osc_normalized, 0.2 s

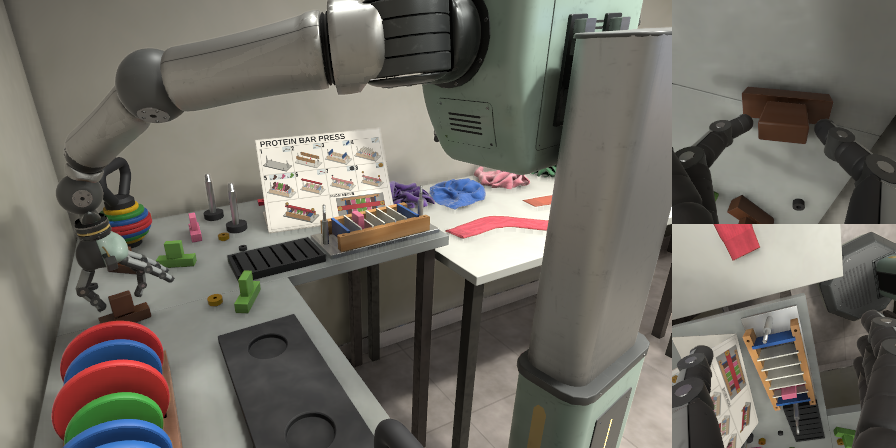R 450 -297 261, 0 0 -100, -94 35 0, 126, tips 0 -75 145, 23 74 147, 0 74 147, -23 74 147. L 550 586 65, 0 -7 -100, 2 100 -7, 55, tips 0 37 144, 23 -102 129, 0 -36 146, -23 -102 129. Base. Camera -369 655 548, 76 -52 -39, -58 -82 -4

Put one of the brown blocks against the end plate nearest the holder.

[0.000, 0.000, 0.000, 0.000, 0.000, 0.000, -1.00, 0.000, 0.000, 0.000, 0.000, 0.000, 0.000, 0.000, 0.000, 0.000, 0.000, 0.000, 0.000, 0.000, 0.000, 0.000, 0.000, 0.000, 0.000, 0.12, 0.000, 0.000, 0.000, 0.000, 0.000, 0.000, 0.000, 0.000, 0.000, 0.000, 0.000, 0.000, 0.000, 0.000, 0.000]
